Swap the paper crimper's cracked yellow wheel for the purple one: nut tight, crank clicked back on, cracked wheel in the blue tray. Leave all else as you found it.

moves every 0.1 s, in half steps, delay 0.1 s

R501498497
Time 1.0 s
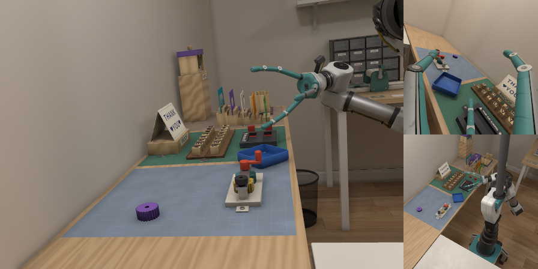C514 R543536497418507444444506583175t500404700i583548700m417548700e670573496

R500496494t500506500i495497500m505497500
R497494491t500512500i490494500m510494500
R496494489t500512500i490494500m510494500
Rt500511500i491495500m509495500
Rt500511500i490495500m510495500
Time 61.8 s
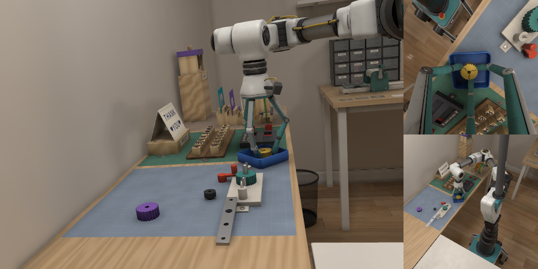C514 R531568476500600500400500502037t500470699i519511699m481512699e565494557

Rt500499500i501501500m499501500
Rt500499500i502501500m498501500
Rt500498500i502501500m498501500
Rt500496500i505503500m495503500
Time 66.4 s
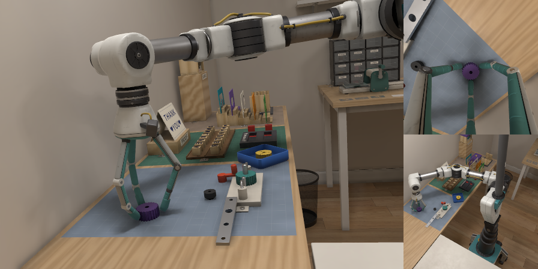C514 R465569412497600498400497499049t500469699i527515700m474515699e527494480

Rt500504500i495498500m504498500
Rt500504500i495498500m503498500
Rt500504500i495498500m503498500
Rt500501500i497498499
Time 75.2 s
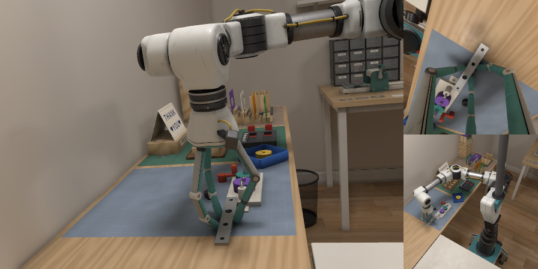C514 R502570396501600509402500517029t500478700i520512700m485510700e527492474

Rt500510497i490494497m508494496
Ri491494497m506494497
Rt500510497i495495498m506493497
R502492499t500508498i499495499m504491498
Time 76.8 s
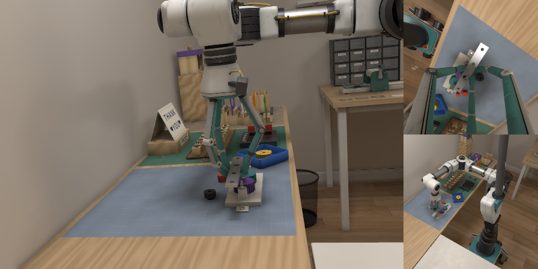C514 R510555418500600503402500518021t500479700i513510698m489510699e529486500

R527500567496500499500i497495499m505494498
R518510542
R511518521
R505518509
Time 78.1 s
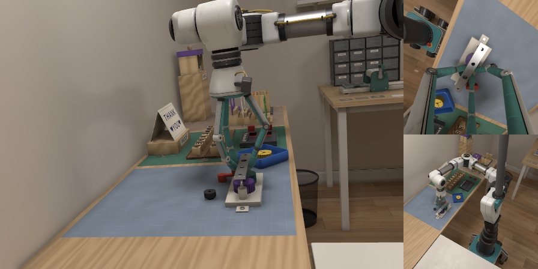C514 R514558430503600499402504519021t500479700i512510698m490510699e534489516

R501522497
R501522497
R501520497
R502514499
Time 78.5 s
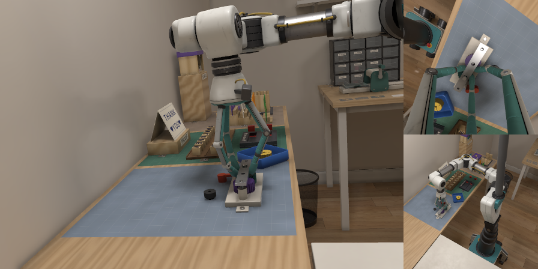C514 R514562430504600499402504519021t500479700i512510698m490510699e534491516

R502508499
hold
hold
R501500497t500507498i498497499m502495499
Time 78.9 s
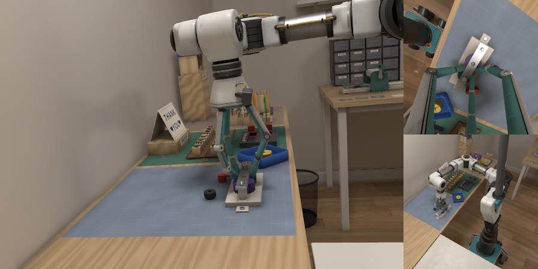C514 R514563430504600499402504519020t500479700i512510698m490509698e534492517

Rt500502500i499499500m501498500
R501498497t500499500i501500500m499500500
Rt500499500i502501500m499501500
Rt500499499m498501500
R501494497t500498499i503502500m497501500
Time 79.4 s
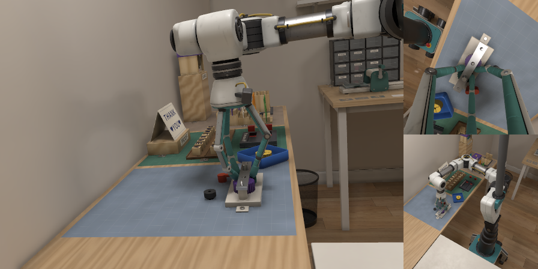C514 R514563430504600499402504519023t500477700i513510698m490510698e534492516

R501486497t500495500i506503501m492503501
R501474497t500494500i509503501m487505501
R501462497500498500500t500497500m490503501
R501456497500492500500t500502499i502500500m497500500
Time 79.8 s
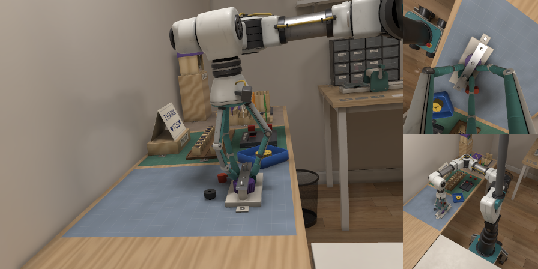C514 R514562430504600499402504519036t500472700i519513699m482513699e534492516

R492458494501480502500t500504500i500499500
R482468491501466502500m501498500
R466482488501456502500
R455496486501450502500
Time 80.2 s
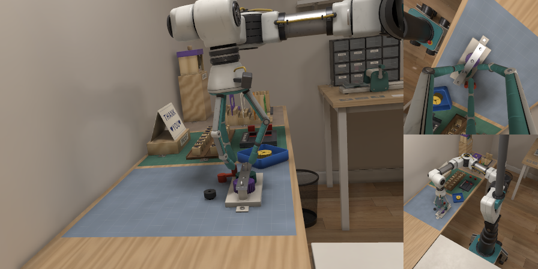C514 R513556429503600499401503511038t500475700i522513699m478513699e534488516

R446504484499448504500
R444508483499446504500
R444510483499446504500
R446514484501448504500
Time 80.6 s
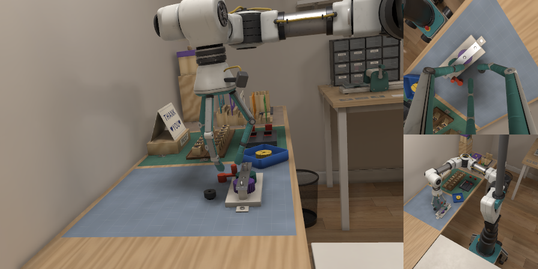C514 R505556427502600500401502483038t500475700i522513699m478512699e532488511

R458520487501450504500
R472528491501454504500
R485528494499466503500
R494526496
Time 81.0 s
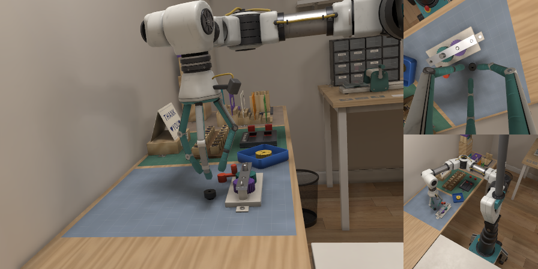C514 R497559426501600500410501457038t500475700i522513699m478512699e531489507

R499518498
hold
hold
hold
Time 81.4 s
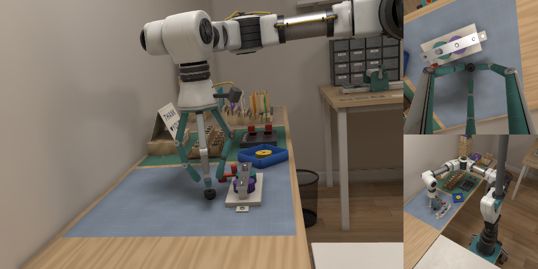C514 R496562425500600500414500449038t500475700i522513699m478512699e531491507

R501498497
hold
R501502497502498499500
R501512496502496499500
R501524496501494502500
R501536496
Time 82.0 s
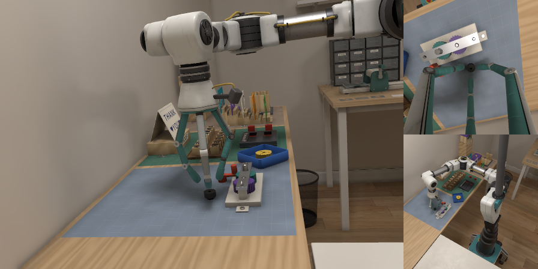C514 R496563425500600500414500448038t500475700i522513699m478512699e531492507

R501538497500496500500t500505500i496498500m504498500
R502532499500498500500
R501522497t500505500i496498500m504498500
Rt500505500i496498500m504498500
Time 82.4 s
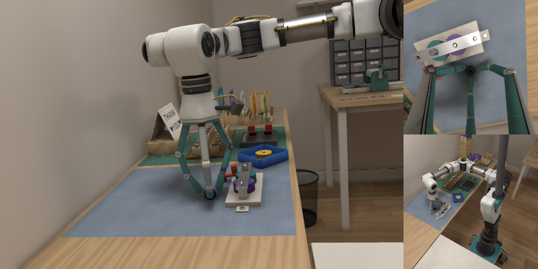C514 R496569425500600500416500446030t500479700i519511699m481511699e531495507

Rt500505500i497498500m504498500
R501500497t500505500i497498500m504498500
Rt500501500i500499500m501499500
Rt500506498i493495498m507495498
Rt500511496i486492495m513492495
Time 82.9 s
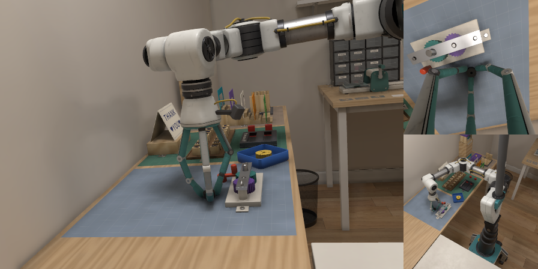C514 R496570425500600500416500446023t500484700i516510700m484510700e531495507

Rt500514495i482490493m517490493
R502496499
R502486499
R502470499
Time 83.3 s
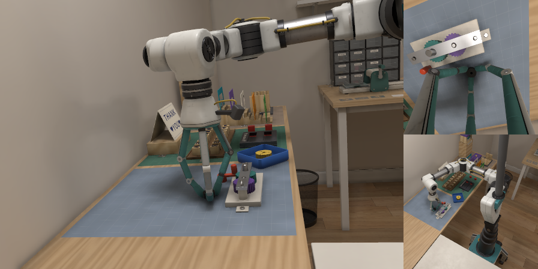C514 R496570425500600500416500446020t500485699i515509699m485509699e531495507

R501448497500498500500
R506430494500496500500
R522426484500490500500
R542430469500482500500
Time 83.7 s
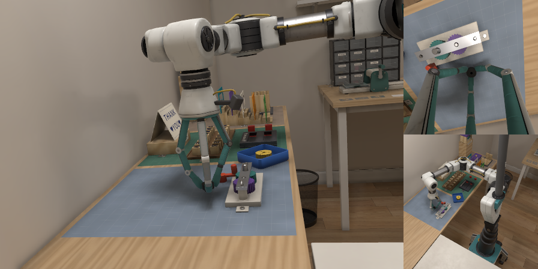C514 R496564425500600500416500446020t500486699i515509699m485509699e531492507

R565446455502478499500
R579462446502476499500
R576478449502478499500
R564492457500482500500
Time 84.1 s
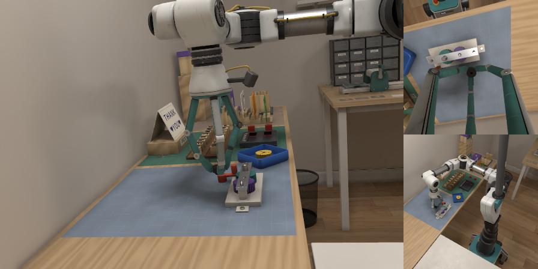C514 R504555420500600500422500437020t500486699i515509699m485509699e530487504

R541506471500488500500
R522516484499492498500
R510516492
hold
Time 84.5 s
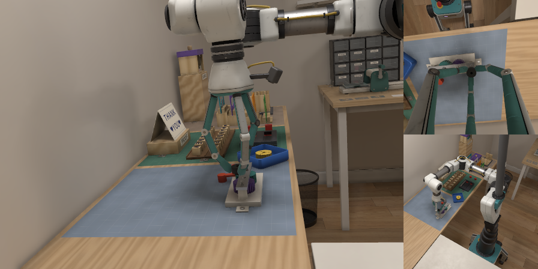C514 R512555414500600500427500431020t500486699i515509699m485509699e529487501

hold
hold
hold
R502500499499500503500
R504502501
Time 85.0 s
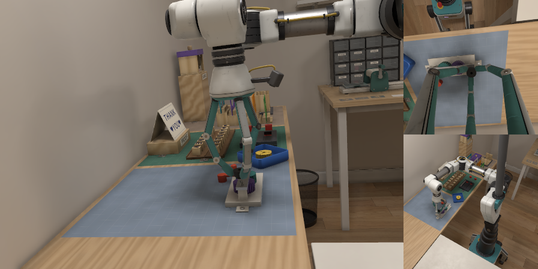C514 R513556414500600500428500431020t500486699i515509699m485509699e529488501

R504508501497500503500
R504512499499500503500
R504516499
R503514497
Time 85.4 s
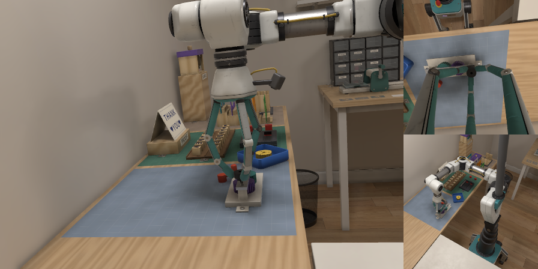C514 R513558415499600499428498431020t500486699i515509699m485509699e530489503

R501510497
hold
Rt500512496m517491493
R501500497
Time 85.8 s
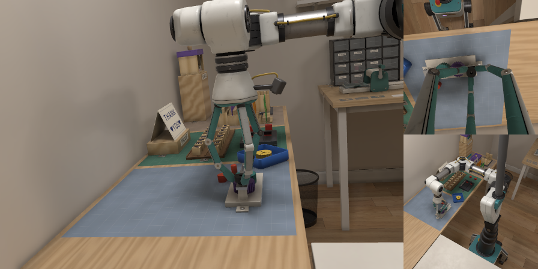C514 R513559415499600499428498430020t500485699i515509699m485509699e530490503

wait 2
R501500497500532500500
R501500497500568500500
R501500497500604500500
R501500497500626500500
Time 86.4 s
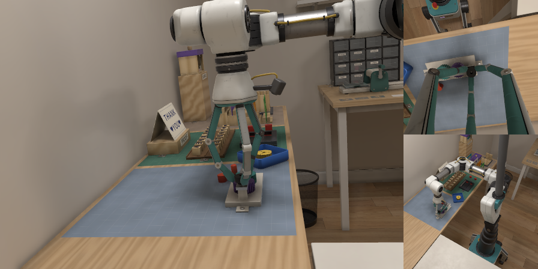C514 R513559415499600499420498440020t500485699i515509699m486509699e530490503

R501500497500638500500
R501500496500642500500t500512496i482493494m515490494
R501500496500644500500
R499500498500644500500
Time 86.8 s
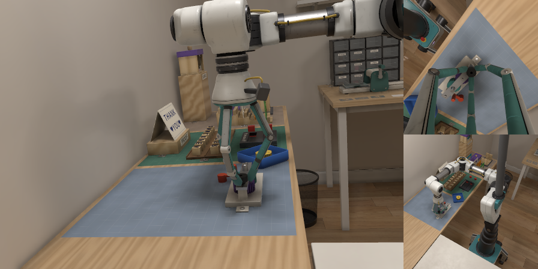C514 R513559414499600500400499507020t500485699i516508699m487509699e529490502

R499500498501646502500e499494498
R499500498501646502500
R499500498501646502500
R500500500500646500500
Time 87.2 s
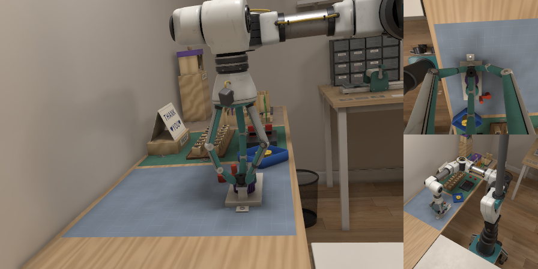C514 R513560414499600501434498575020t500485699i515509699m486509699e529490501

R500500500500644500500
R500500500500644500500
R500500500500644500500
R500500500500646500500
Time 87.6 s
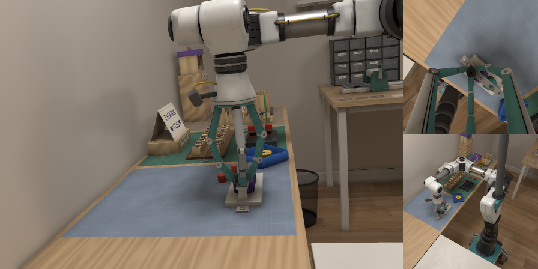C514 R513560414500600501507499600020t500485699i515509699m486509699e529490500

R501500502500646500500
R503500501500646500500
R503500501500646500500
R502500499500644500500
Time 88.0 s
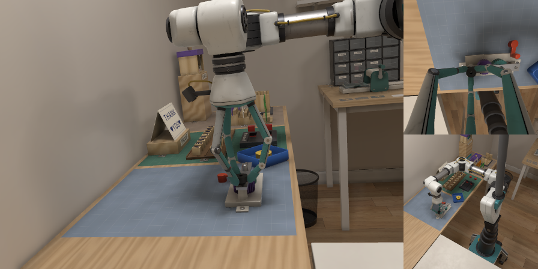C514 R512560414501600501576499565020t500485699i515509699m486508699e529490501

R502500499500644500500
R502500499500644500500
R504500499499646498500
R504500499499646498500
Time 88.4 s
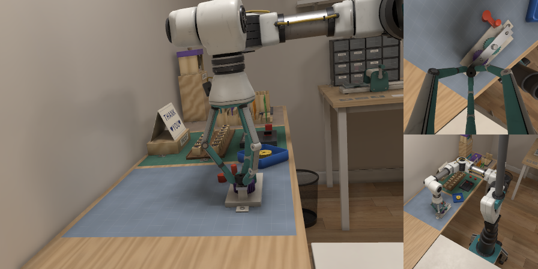C514 R512560414501600500600499492020t500485699i514509699m485509699e529491501

R503500497499646498500
R503500497500644500500
R503500497500646500500
R503500497500642500500
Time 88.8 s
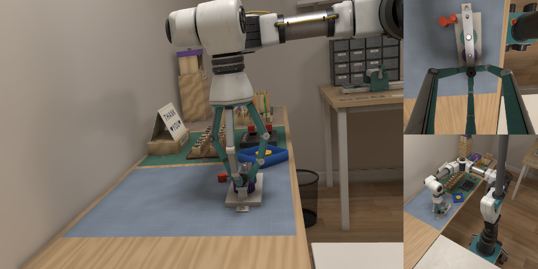C514 R512560414501600499564499423020t500485699i515509699m486508699e529491502

R503500495500606500500
R501500496500562500500
hold
hold
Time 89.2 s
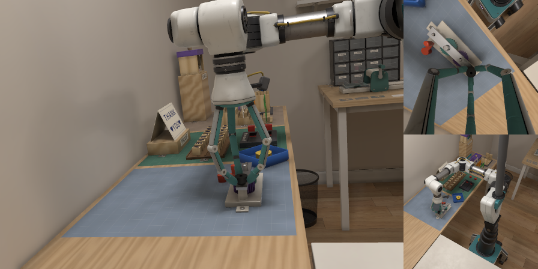C514 R512560414500600499507499400020t500485699i515509699m486508699e529491502

hold
hold
R501498496500494500500t500506498i491496497m508495497
R501498496500482500500t500501500i500500501m500500501
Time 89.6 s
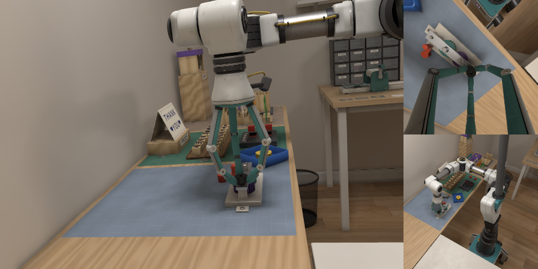C514 R512560414500600499503499400020t500485699i515509699m486508699e529491502

R501500496500442500500t500499500i501501500m499501500
R501500496500400500500t500499500i501501500m499501500
R501500497500368500500t500499499i502501499m499502499
R501498497500354500500t500498500i502501500m498502500
